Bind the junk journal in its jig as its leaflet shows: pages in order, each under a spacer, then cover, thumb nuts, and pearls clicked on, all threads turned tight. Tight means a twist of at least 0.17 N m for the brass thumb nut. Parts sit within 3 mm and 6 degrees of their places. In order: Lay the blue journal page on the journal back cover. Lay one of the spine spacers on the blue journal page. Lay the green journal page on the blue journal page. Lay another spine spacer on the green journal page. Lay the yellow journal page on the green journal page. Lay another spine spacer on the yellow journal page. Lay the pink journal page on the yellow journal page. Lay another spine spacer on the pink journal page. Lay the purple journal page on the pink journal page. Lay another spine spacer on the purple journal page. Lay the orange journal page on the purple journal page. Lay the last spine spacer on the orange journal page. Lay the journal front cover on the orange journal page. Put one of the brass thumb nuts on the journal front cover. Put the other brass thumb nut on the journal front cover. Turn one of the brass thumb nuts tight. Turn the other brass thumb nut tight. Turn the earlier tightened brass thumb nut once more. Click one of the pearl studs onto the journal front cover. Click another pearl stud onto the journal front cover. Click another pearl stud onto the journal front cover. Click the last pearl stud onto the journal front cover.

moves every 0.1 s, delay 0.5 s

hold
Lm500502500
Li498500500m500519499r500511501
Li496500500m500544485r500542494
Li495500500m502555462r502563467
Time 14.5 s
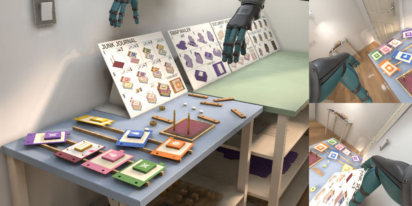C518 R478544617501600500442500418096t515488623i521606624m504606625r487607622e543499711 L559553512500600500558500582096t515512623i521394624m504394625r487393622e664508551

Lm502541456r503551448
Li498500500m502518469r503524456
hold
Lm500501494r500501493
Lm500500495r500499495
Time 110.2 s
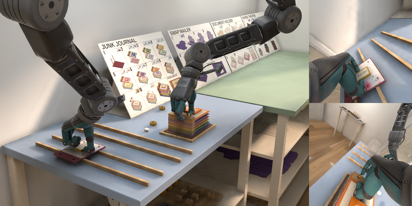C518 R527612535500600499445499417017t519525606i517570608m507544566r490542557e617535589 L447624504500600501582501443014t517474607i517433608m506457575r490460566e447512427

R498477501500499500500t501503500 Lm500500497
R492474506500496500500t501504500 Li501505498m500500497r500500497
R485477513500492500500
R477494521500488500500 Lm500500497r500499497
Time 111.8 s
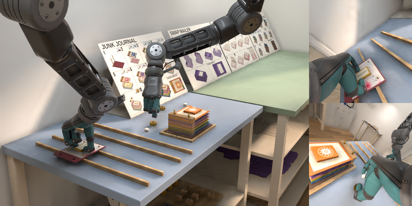C518 R503618557500600499486499401020t517522606i517571608m507543574r490541566e585537599 L447624504500600501582501443013t518473607i518434608m506456563r490458556e447512427

hold
L500497500
L501493500
L505486503
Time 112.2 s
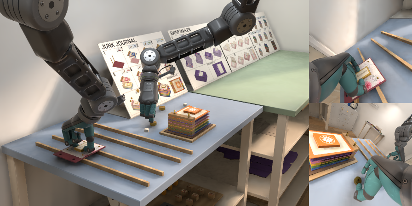C518 R500622559500600500490500400020t517522606i517571608m507543574r490541566e579537597 L447624504500600501582501443013t518473607i518434608m506456563r490458556e447512427

L512481507
L525481514
L536484519e511514503
L545486525e518522506
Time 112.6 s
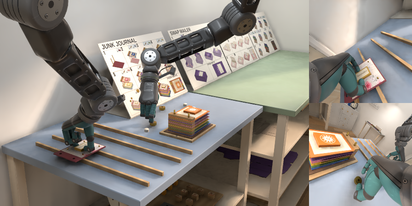C518 R500622559499600499490499400020t517522606i517571608m507543574r490541566e579537597 L448623504500600501582501443013t518473607i518434608m506456563r490458556e447512427

L548485527
L549484528
L549484527
L549484527e532528514
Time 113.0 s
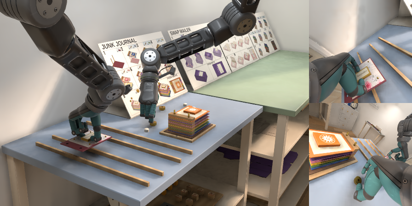C518 R500622559499600499490499400020t517522606i517571608m507543574r490541566e579537597 L454616508500600501582501443013t518473607i518434608m506455563r490458556e446510426

L549484528e533528517
L549484528e535527519
L549485527e538525521
L549485527e539522523
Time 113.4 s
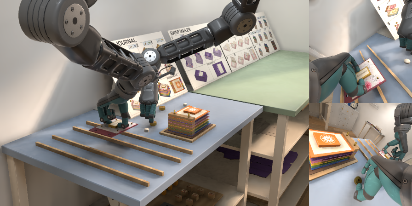C518 R500622559499600499490499400020t517522606i517571608m507543574r490541566e579537597 L474610518500600501582500443013t518473607i518434608m506455563r490458556e456520429

L548484528e540520525
L549484528e540517527
L549486527e540515529
L549491527e540511530
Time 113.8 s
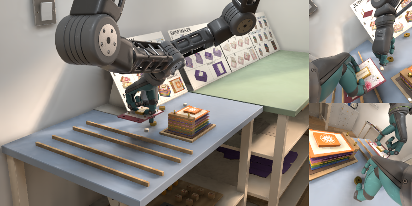C518 R500622559499600500490499400020t517522606i517571608m507543574r490541566e579537597 L494603529500600500582500443013t518473607i518434608m506456563r490458556e470532435

L545498525e537508530
L534509519e526505524
R500500500 L520519511
L508519504
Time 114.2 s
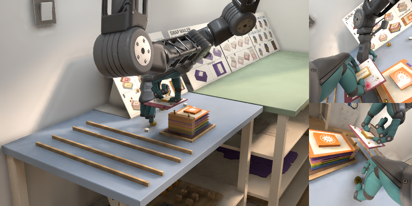C518 R500622559499600500490499400020t517522606i517571608m507543574r490541566e579537597 L514597540500600500582500443013t518473607i518434608m506456563r490458556e486540445

L503512501
L501506500
L500502500
hold
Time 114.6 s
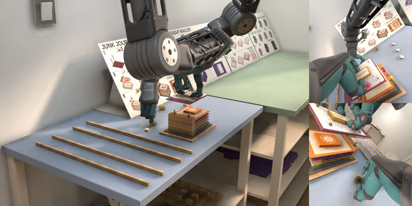C518 R500622559500600500490500400020t517522606i517571608m507543574r490541566e579537597 L531598549500600500582500443013t518473607i518434608m506455563r490458556e501544456

hold
L499504500
L499508500
L499508501
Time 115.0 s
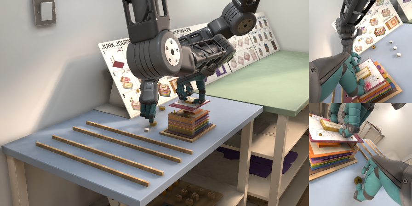C518 R500622559499600500490499400020t517522606i517571608m507543574r490541566e579537597 L532602550500600500582500443013t518473607i518434608m506455563r490458556e502544458

L500505501
L500503500
L500503500
L500503500
L500502500
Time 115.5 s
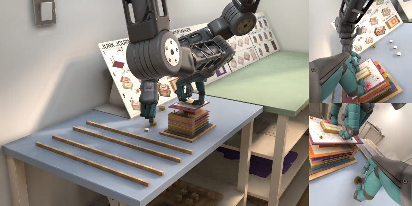C518 R500622559499600500490499400020t517522606i517571608m507543574r490541566e579537597 L532604550500600500582500443013t518473607i518434608m506455563r490458556e502544459

L500501500
hold
hold
R500505500 L500504500
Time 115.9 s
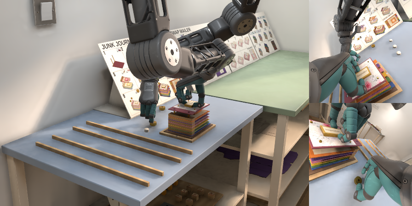C518 R500622559499600500490499400020t517522606i517571608m507543574r490541566e579537597 L532606550500600500582500443013t518473607i518434608m506455563r490458556e502544459

R500511500500500499500 L500507500
R501512500 L500507500
R500509500 L500505500
R500506500
R499504500
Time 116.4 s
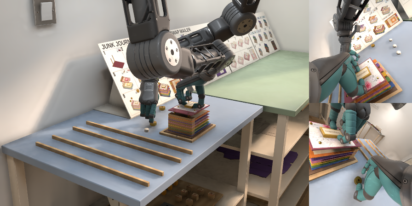C518 R500622559499600500490499400020t517522606i517571608m507543574r490541566e579537597 L532606550500600500582500443013t518473607i518434608m506455563r490458556e502544459

R500502500
hold
hold
hold
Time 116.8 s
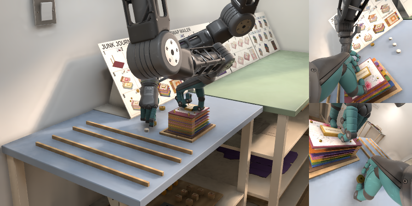C518 R501626559500600499490500400020t517522606i517571608m507543574r490541566e578538596 L532609550500600500582500443013t518473607i518434608m506455563r490458556e502544460

Rt501504500i501495500 Lt500498499r500499499
Lt500499500i500502500r500499500
Rt501504500i501495500 Lt500501500i500499500r500501500
Ri500495500 Lt500503500i500497500r500501501
Rt500502500i500495500 Lt499506501i499495500
Rt500502500i500495500 Lt499506501i499494500m500501505r500501504
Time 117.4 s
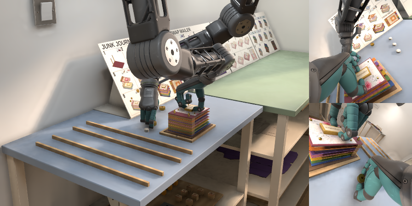C518 R500627559500600499490499400020t517522606i517571608m507543574r490541566e577538595 L532609550500600500582500443013t518473607i518434608m506456563r490458556e502544460

Rt499500499i500499499 Lt499502500m500500506r500501505
Rt500502498i501497498m500500498r500500498 Lm500500506r500502506
Rt500503498m500500497r500500497 L500500500t500500499m500500506r500501506
Rt501504499i501495498m500500497 L500496500t500500499i500499499
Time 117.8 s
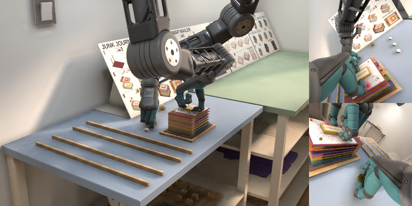C518 R501628559500600499490500400012t518527606i518565608m507543574r490541566e577538595 L532609550500600500582500443015t518474607i518433608m506456563r490458556e502544460

Rm500500497r500500497 L498491499500499500500m500500504
Rt500503499m500500497r500500497 L492487495500495500500i500501500
Rm500500497 L485485489500491500500m500500501
Rm500500497r500500497 L477485483500487500500e495496484
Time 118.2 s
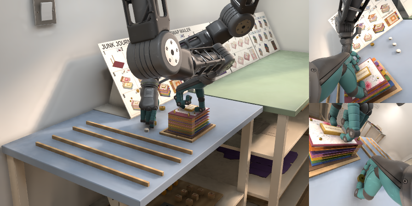C518 R501628559500600500490500400011t517527606i518563608m507543573r490541566e577538595 L532609550500600500582500443022t517479607i517427608m506456569r490459561e502544460

L472484479500484500500e494495482
R499498500m500500497r500501497 L468484477500481500500e495493480
R500496500 L467483475500480500500e497492479
R500491500 L465483474500480500500
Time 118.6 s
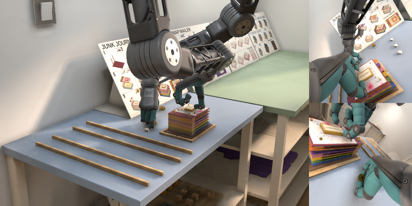C518 R501628559500600500490500400009t518529606i518563607m507543569r490541562e577538595 L531606549500600500584500446022t517479606i517427607m506456574r490460566e502544458

R500487500i501494498m500501498r500501498 L465483475499480501500
R501482498 L465483475499480501500
R504479496 L467483476500480500500e514487479
R508478492 L471485478500482500500e523484480
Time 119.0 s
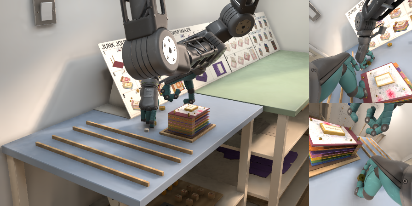C518 R500627559500600499490499400009t518529606i518563608m507543566r490541558e577538595 L520599541501600501594500465022t517479606i517428608m506456574r490460566e500542451

R512478488 L477488482499486501500e525485485
R515480486 L482491488499490501500e515490492
R515482485 L488494492500493501500
R515482484
